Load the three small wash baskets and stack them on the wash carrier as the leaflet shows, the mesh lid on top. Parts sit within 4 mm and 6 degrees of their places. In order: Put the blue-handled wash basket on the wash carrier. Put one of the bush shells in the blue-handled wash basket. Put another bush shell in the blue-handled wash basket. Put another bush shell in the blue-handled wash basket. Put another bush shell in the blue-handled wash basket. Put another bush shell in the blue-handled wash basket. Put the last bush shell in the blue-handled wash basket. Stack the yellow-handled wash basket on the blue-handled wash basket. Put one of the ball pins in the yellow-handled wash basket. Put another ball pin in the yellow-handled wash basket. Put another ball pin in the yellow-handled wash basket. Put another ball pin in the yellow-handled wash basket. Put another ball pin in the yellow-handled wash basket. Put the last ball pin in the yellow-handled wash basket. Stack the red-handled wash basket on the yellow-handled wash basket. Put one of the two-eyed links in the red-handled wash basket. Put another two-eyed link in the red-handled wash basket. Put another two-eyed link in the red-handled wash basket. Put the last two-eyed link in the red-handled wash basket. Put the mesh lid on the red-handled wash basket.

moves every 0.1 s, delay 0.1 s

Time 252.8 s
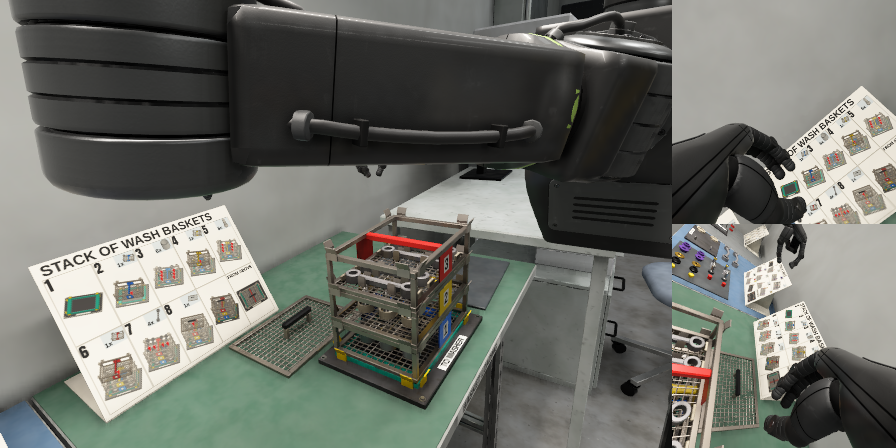C518 R521537466490600499403490477015t513526605i520553605m505553605r492534556l482533550e619510492 L449532402480596521577529443026t513480604i520442606m505441605r492466556l482467550e480497304

R507483528499522507500 L520557534498501487500e488511540
R507484527500522507500 L519557534498501487500
R507484527500522507500 L519557534498500486500
R507484527501521507500e513493498 L519557535497500486500
R507484526501521507500 L519557535497501486500
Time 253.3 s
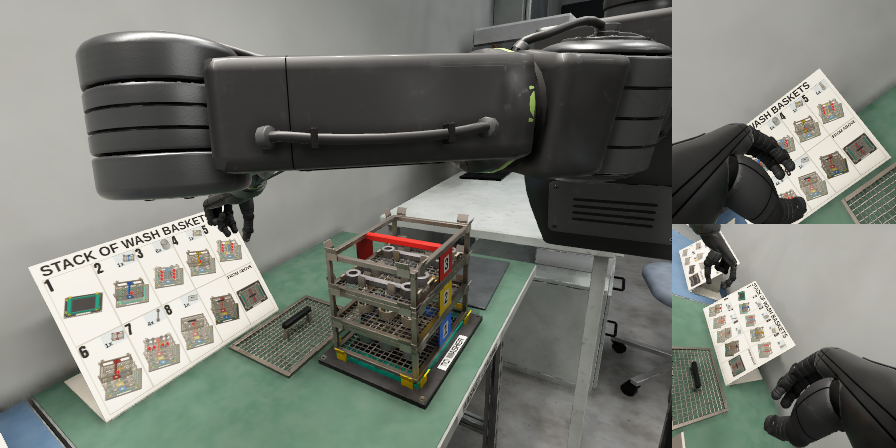C518 R523531477482598502402481505015t513526605i520553605m505553605r492534556l482533550e626509491 L456554415496598518580514442026t513480604i520442606m505441605r492466556l482467550e476502318

R506484526502521507500 L519557535498501487500
R507484526502522507500 L519557534498501487500
R506483527503522507500 L518557534498501487500e506530546
R507483528503521507500 L518557534498501488500e509529547
R507482530503520506500 L518555533499500490500e512529546
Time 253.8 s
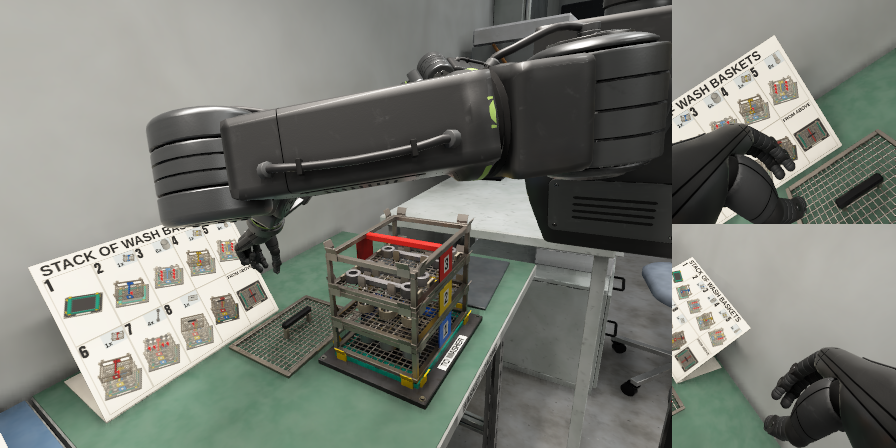C518 R525524490473596511412471537015t513526605i520553605m505553605r492534556l482533550e630507491 L465581432519597513580493441026t513480604i520442606m505441605r492466556l482467550e476515341

R507482529503519505500 L517552531499500491500
R505483526503516504500 L514542525499500493500
R504487520503512503500 L511532519
R503492512502507502500 L506518511500500498500
R502495505
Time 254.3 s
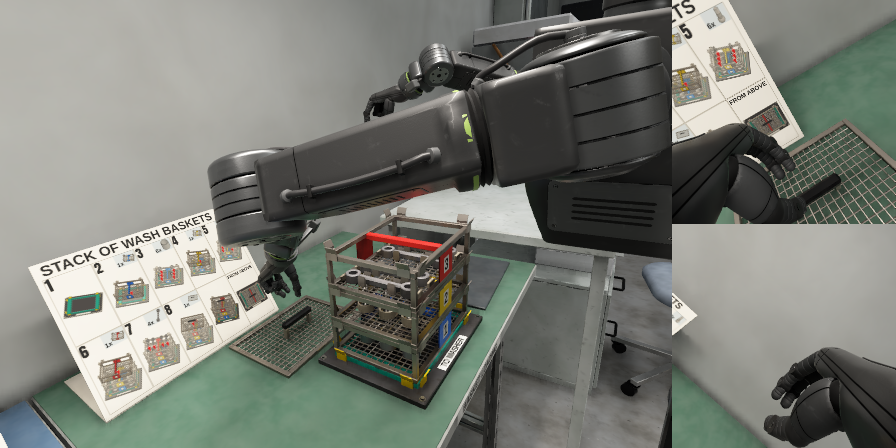C518 R527518502470593521425464555015t513526605i520553605m505553605r492534556l482533550e630506491 L471600444530595511579482441026t513480604i520442606m505441605r492466556l482467550e481525355

L501501500
hold
hold
hold
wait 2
R500499497 L499499498
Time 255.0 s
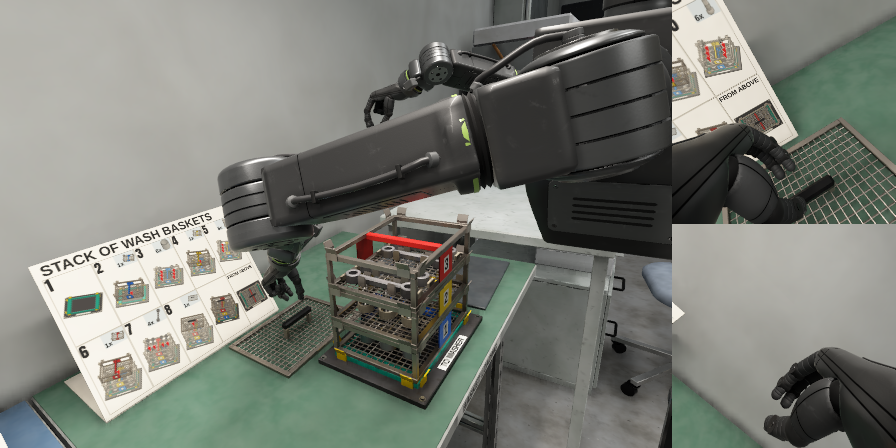C518 R527517503470593522426463556015t513526605i520553605m505553605r492534556l482533550e630506491 L472601444530595512579482441026t513480604i520442606m505441605r492466556l482467550e482526355

hold
hold
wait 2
L501509498
L502518498501499500500
L503526498
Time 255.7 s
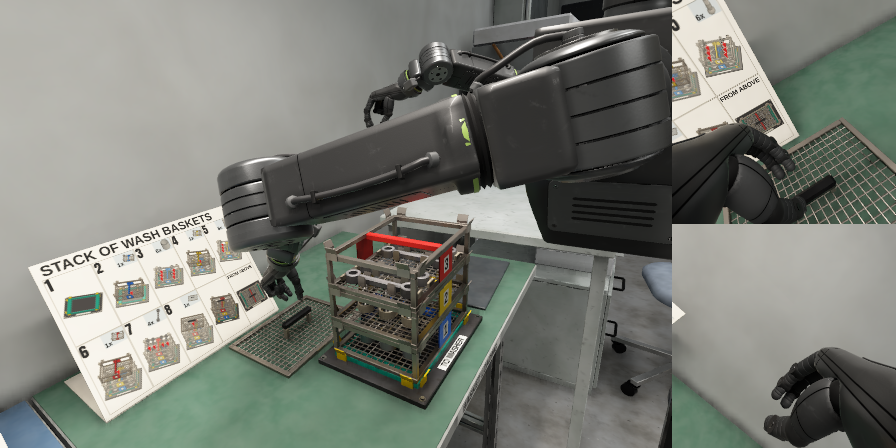C518 R527517503470593522426463556015t513526605i520553605m505553605r492534556l482533550e630506491 L471603444530595512579482441026t513480604i520442606m505441605r492466556l482467550e482527355

L503529498
L501527499
L501524499
L501515499
R500499498 L501507499
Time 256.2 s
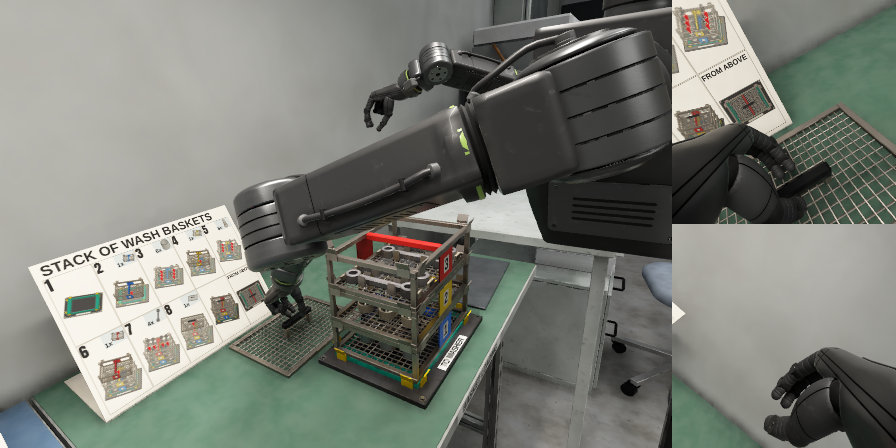C518 R527517503470593522426463556015t513526605i520553605m505553605r492534556l482533550e630506491 L472614444530594512579482441026t513480604i520442606m505441605r492466556l482467550e486534358

hold
hold
hold
Lt500496500i500506500m500505500
hold
Li499506499m500505500
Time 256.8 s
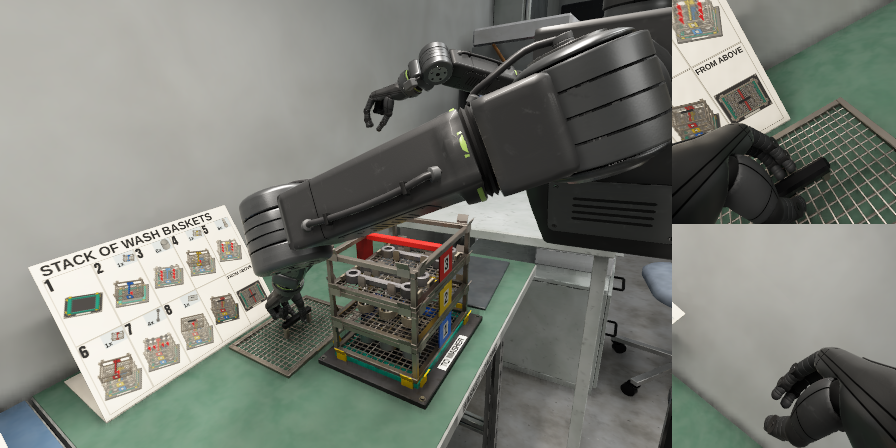C518 R527517503470593522426463556015t513526605i520553605m505553605r492534556l482533550e630506491 L472615444530595513579483441020t513477604i520446606m505444605r492466556l482467550e486534358

Lt500497500i499507499m500505500
Lt500497500i500506500m500505500
Li500504500m500505500
Lt500497500i500498500m500505500
Lt500497499i499503499m500502499
Lt501489497i499507498m500505497r500500498l500500499
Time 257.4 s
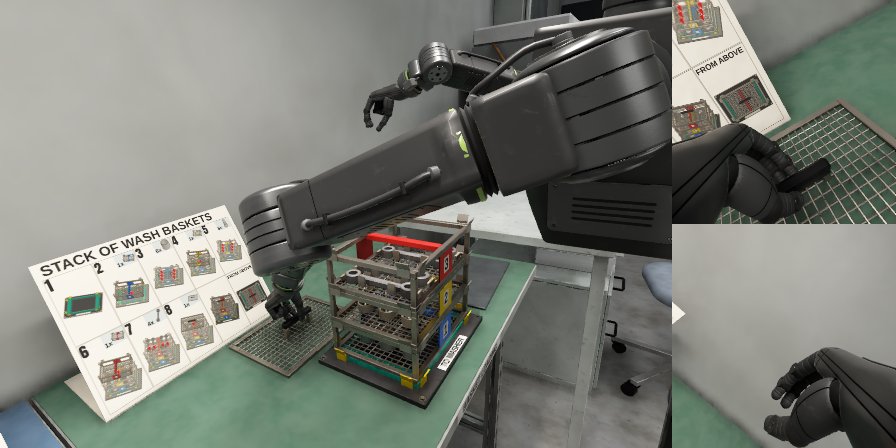C518 R527517503470593522426463556015t513526605i520553605m505553605r492534556l482533550e630506491 L472615444530595513579483441013t513475604i520450606m505450606r492466556l482467550e486534358

Lt502482493i498511496m499509495l500500498
L501492498t502481493i498511496r500500497e498493501
L501479498t502481493i498511496m499510496l501500498e493485497
L500463498r500500498l501500498
R501499498 L500450498r500500498
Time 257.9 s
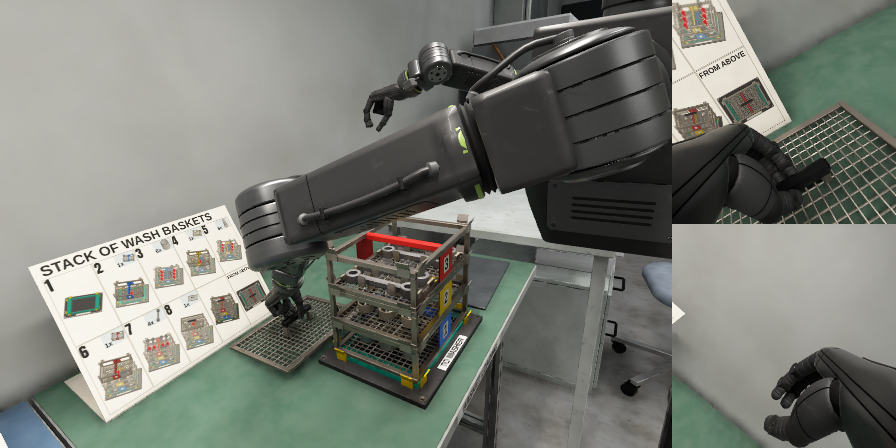C518 R527517503470593522426463556015t513526605i520553605m505553605r492534556l482533550e630506491 L472612444530595513579483441009t513473604i520451605m504450605r492466553l482467547e485532358

L500440498m500510495r500500498l500500498
L501434498e487465490
L501430499r500500498l500500498e489464491
L501429499e491463492
L501428499e492463492
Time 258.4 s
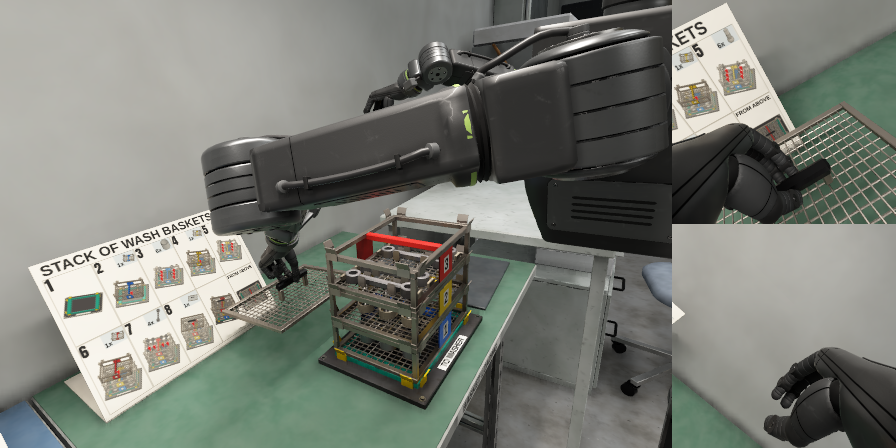C518 R527517503470593522426463556015t513526605i520553605m505553605r492534556l482533550e630505491 L472585444530595513579483441009t513473604i520452605m504451605r492466550l482467545e479517351

Re497501501 L501428498r500499498l500499499e494463493
L503428499e496465495
L506428499e499464498
L512432499
L521438498r500499499l500499499
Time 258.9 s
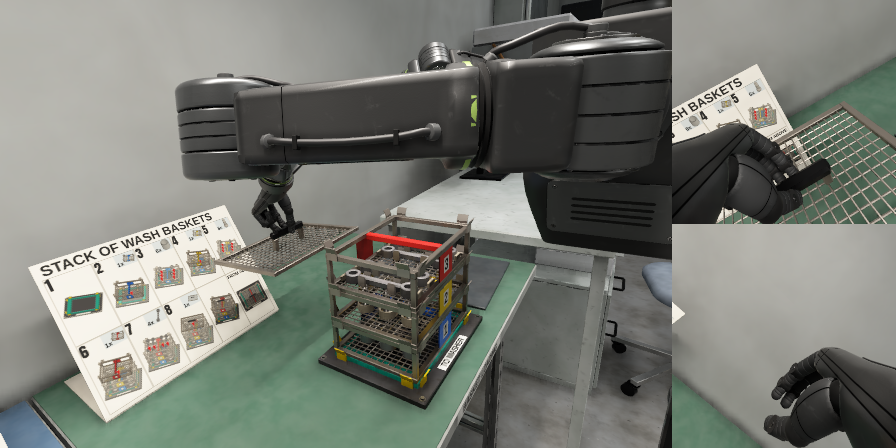C518 R527517503470593522426463556015t513526605i520553605m505553605r492534556l482533550e630506491 L473557444530595513579483441009t513473604i520452605m504451605r492465548l482466544e477502348

L530447497
L538458494499501499500
L547469490
L555479486e502484501
L562489482e502485502
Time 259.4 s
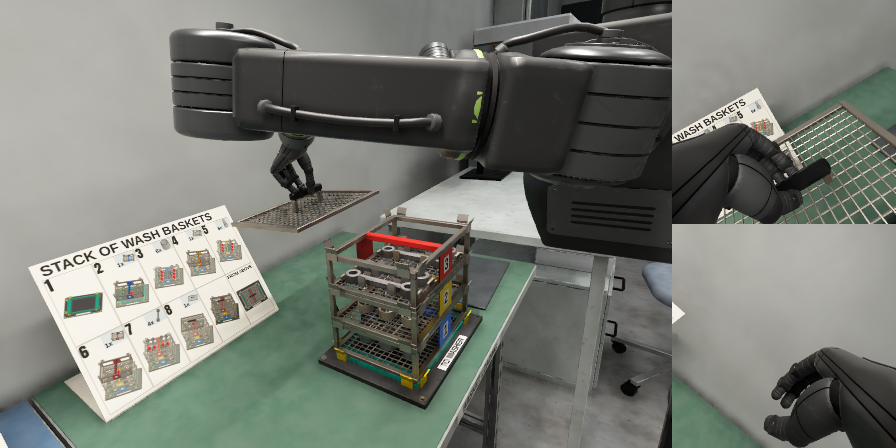C518 R527517503470593522426463556015t513526605i520553605m505553605r492534556l482533550e630506491 L487541443530595512579483441009t513473604i520452605m504451605r492464547l482465543e478495348

L564498478e504479503
L565505474e506479506
L564508472e509474509
L561510473e510478514
L556511475500500500500e513477518
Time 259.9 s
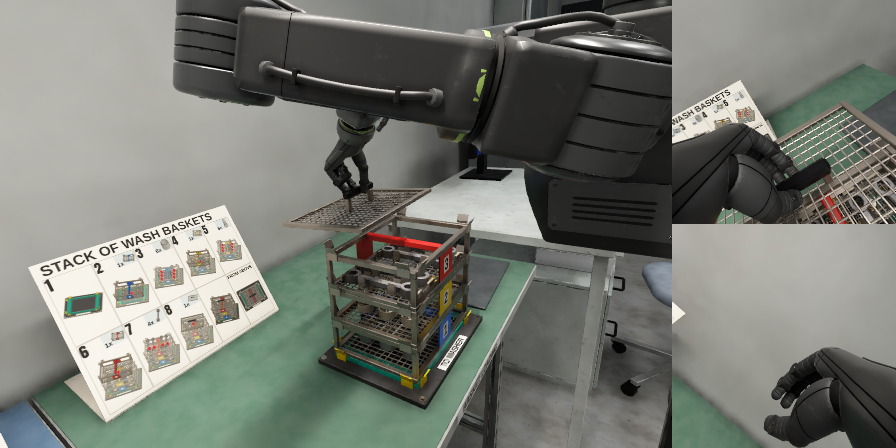C518 R527517503470593522426463556015t513526605i520553605m505553605r492534556l482533550e630505491 L516542433530595512579483441009t513473604i520452605m504451605r492464547l482465543e480484350

L547512479e513481520
L535512485e511488518
L521509490
L510505495
hold
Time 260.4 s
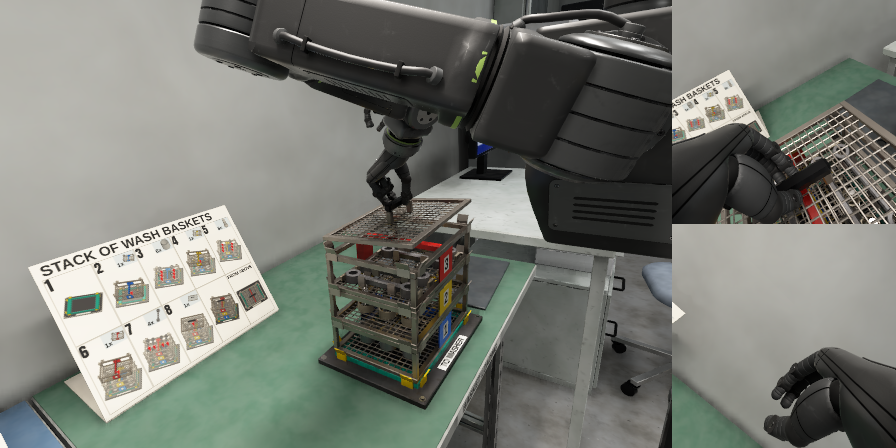C518 R527517503470593522426463556015t513526605i520553605m505553605r492534556l482533550e630506491 L530547428530595513579483441009t513473604i520452605m504451605r492464547l482465543e484480357

hold
hold
L501498498
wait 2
Li497512495
L501498497
hold
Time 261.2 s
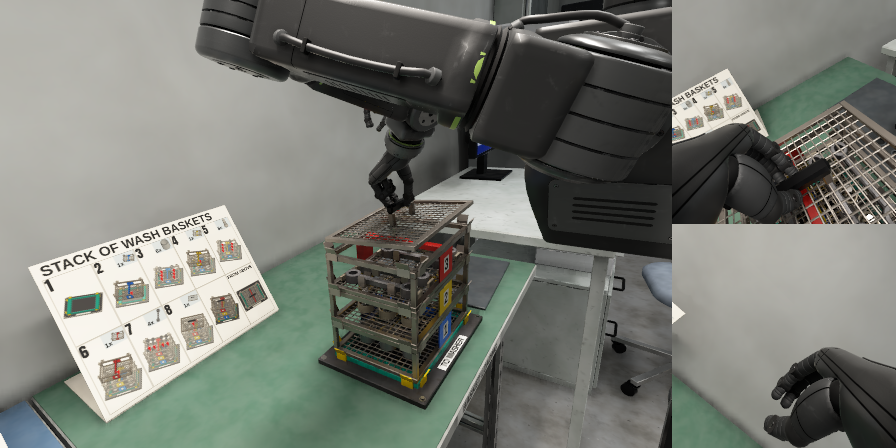C518 R527517503470593522426463556015t513526605i520553605m505553605r492534556l482533550e630506491 L530548428530595512579483441009t513473604i519452605m504451605r492464547l482465543e484480357

hold
hold
hold
L500500499501501503500e503495503
L499503499503501505500e505493505
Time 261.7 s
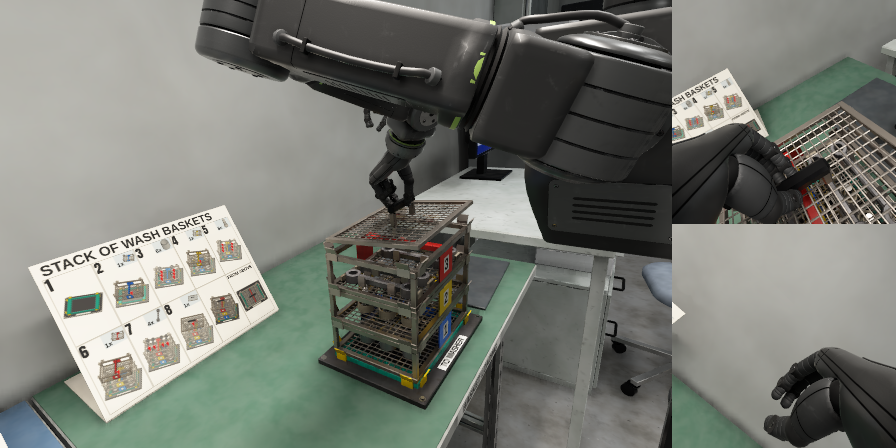C518 R527517503470593522426463556015t513526605i520553605m505553605r492534556l482533550e630506491 L530547428530595512579483441009t513473604i519452605m504451605r492464547l482465543e484480357

L499507499504501506500e507493508
L500511499504501505500e506496509
L500515499503501504500e503503509
L500518498e501508509
L500517498e499512507
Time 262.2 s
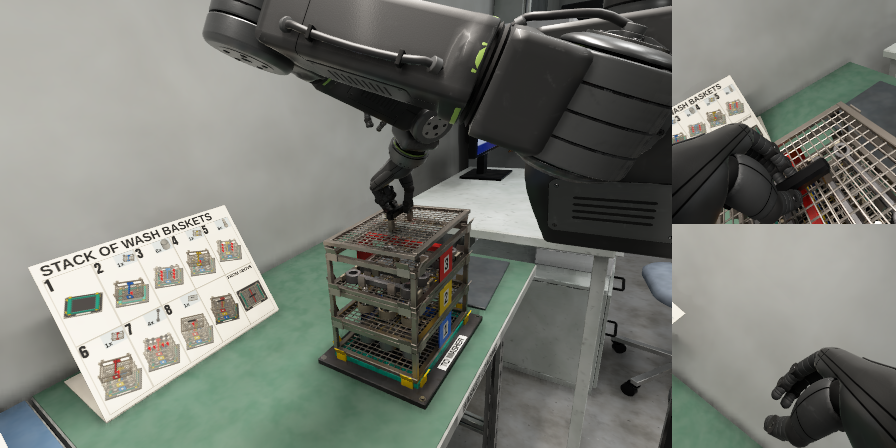C518 R527517503470593522426463556015t513526605i520553605m505553605r492534556l482533550e630505491 L530552429523596516579491439009t513473604i519452605m504451605r492464547l482465543e486479361

L500514498e500510506
L500508497
hold
L500502497
hold
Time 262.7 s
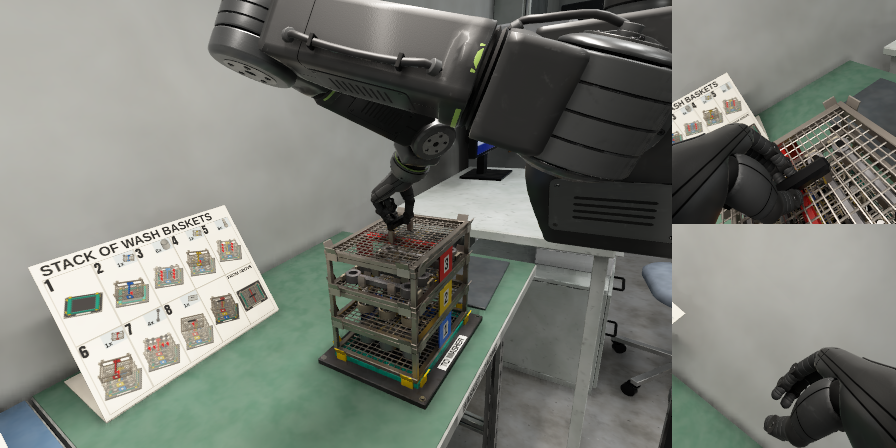C518 R527517503470593522426463556015t513526605i520553605m505553605r492534556l482533550e630506491 L530556429523596517579492439009t513473604i519452605m504452605r492464547l482465543e486481362

hold
L500503497t500490497i500506498m500504498
Lt501500500i500501500m500501500
Lt500501500i500499500m500499500
Lt500501500i499498500m500498500
Lt499502500i499498500m500498500
Lt500502500i499497500m500497500
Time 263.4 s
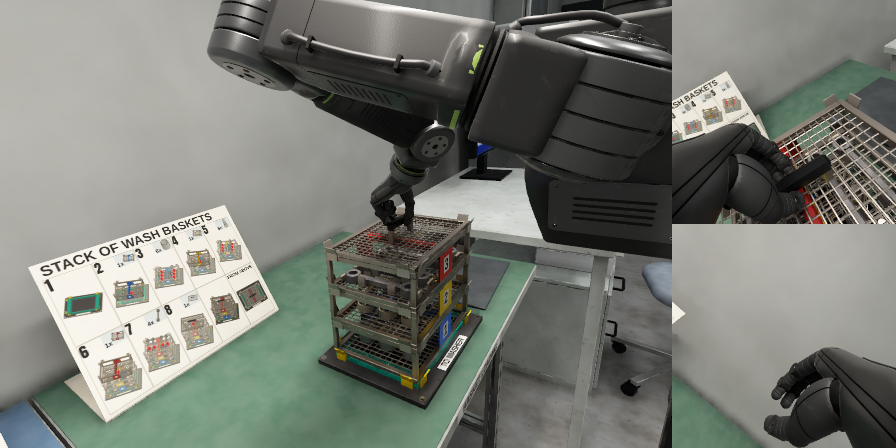C518 R527517503470593522426463556015t513526605i520553605m505553605r492534556l482533550e630506491 L529557428523596517579492439014t514476604i519449606m505450605r492464547l482465543e486482362

Lt499505500i500494500m500494500r500500501l500501503
Lt499502500i501494500r500502505
Ll500502505
Li501498500m501498500r500501503l500500503
L500493498r500500502l500500502
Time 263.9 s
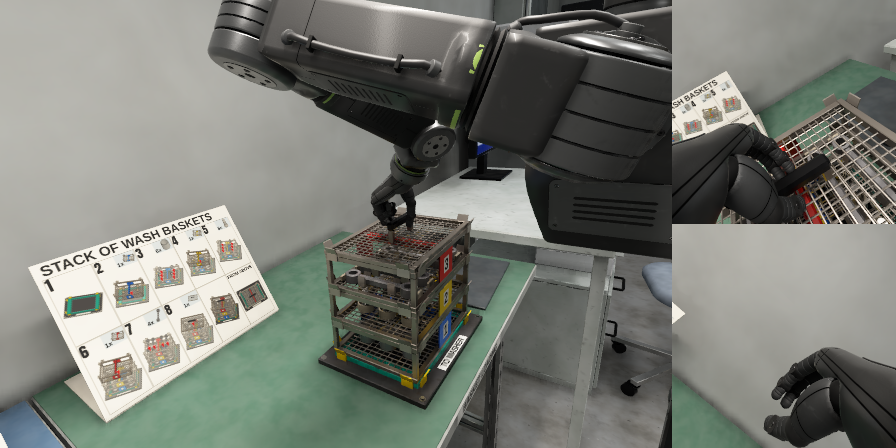C518 R527517503470593522426463556015t513526605i520553605m505553605r492534556l482533550e630506491 L530557428523596516579492439023t513479604i519443606m505444605r492466552l482467547e486482362

L501483497r500500502l500500501
L500469494l500500501
L498456490r500500502l501501502e502471477
L494449486r500500502e501468467
L488450482e500471459
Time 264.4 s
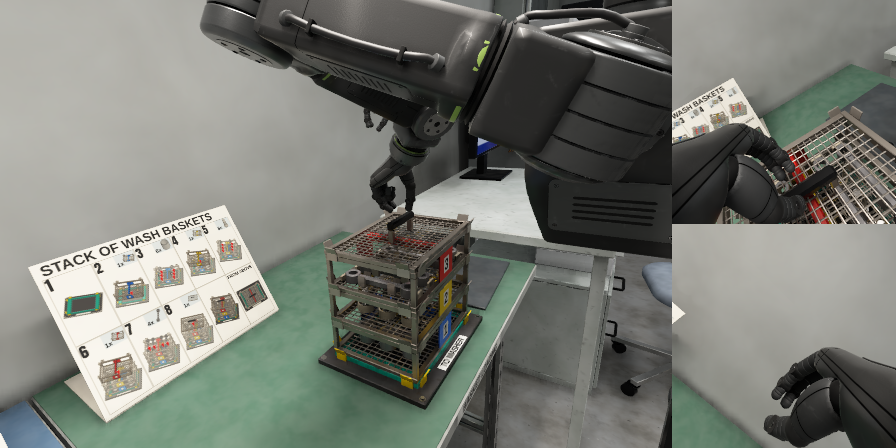C518 R527517503470593522426463556015t513526605i520553605m505553605r492534556l482533550e630505491 L529545426523596517579492439023t513478604i520443606m506443605r492466555l482467549e486473356

L480457479
L471465477500500500500
L464473476
L458479475
L460485476
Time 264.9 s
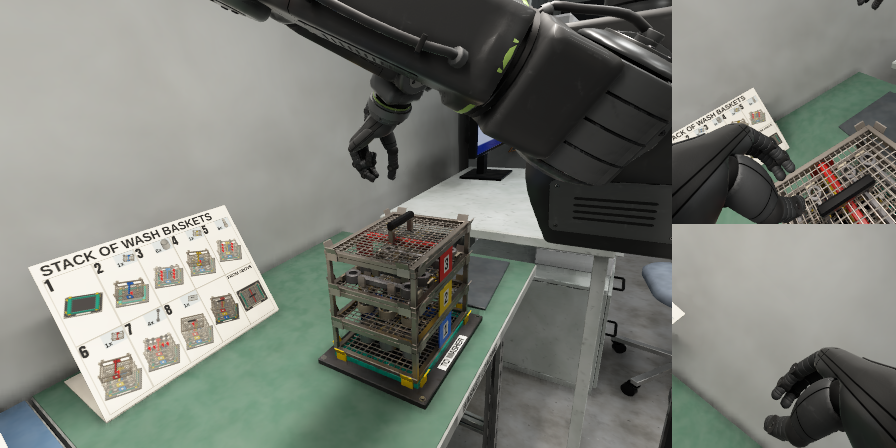C518 R527517503470593522426463556015t513526605i520553605m505553605r492534556l482533550e630506491 L517530417523596517579492439023t513478604i520443606m506443605r492466555l482467550e484469334

L467489479e496508458
L478493484
hold
hold
hold
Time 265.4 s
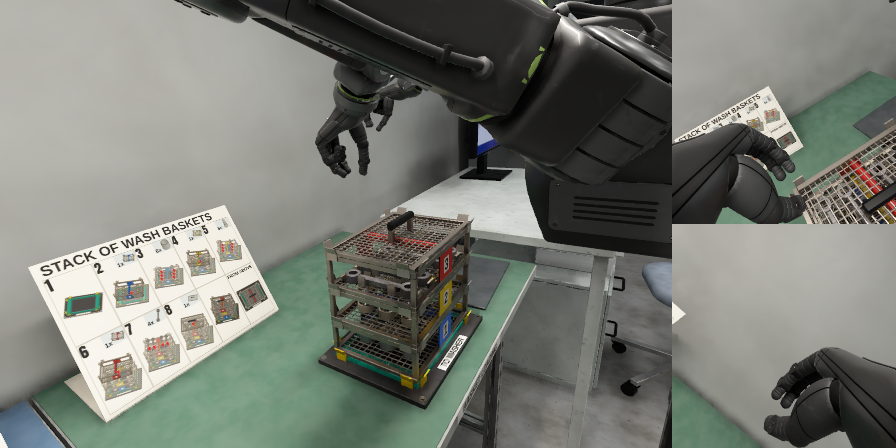C518 R527517503470593522426463556015t513526605i520553605m505553605r492534556l482533550e630505491 L508527411523596517579492439023t513478604i520443606m506443605r492466555l482467550e483472322

hold
hold
hold
hold
hold
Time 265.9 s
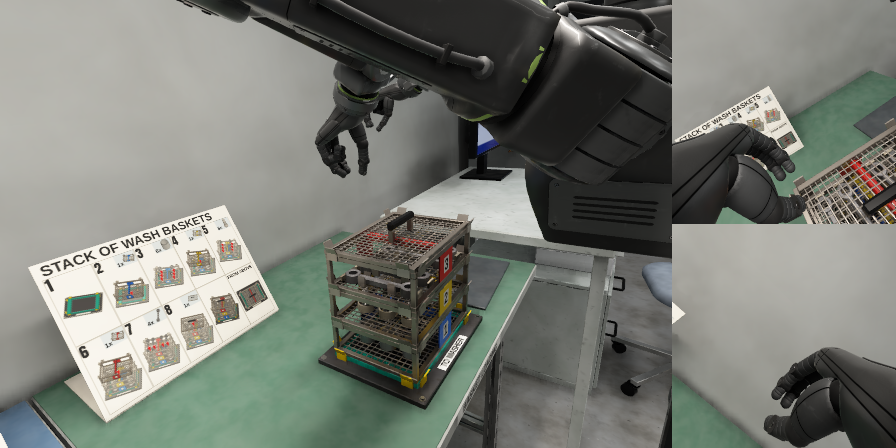C518 R527517503470593522426463556015t513526605i520553605m505553605r492534556l482533550e630505491 L508527411522596517579492439023t513478604i520443606m506443605r492466555l482467550e483472322

hold
hold
hold
hold
hold
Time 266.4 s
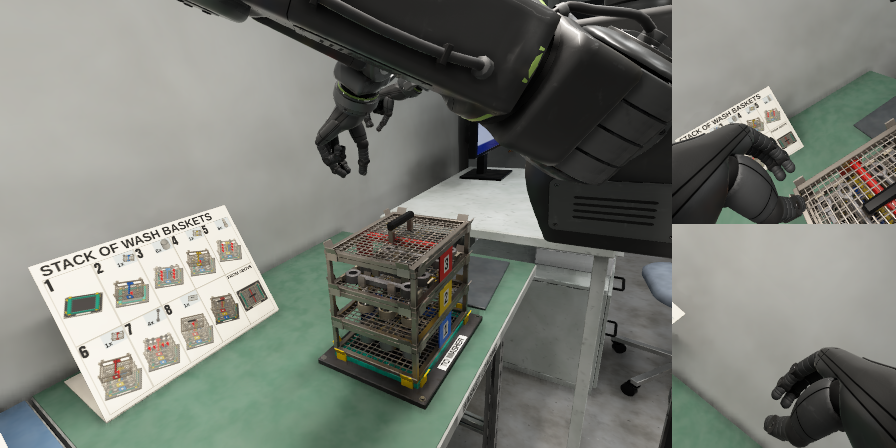C518 R527517503470593522426463556015t513526605i520553605m505553605r492534556l482533550e630505491 L508527411522596517579492439023t513478604i520443606m506443605r492466555l482467550e483472322

done
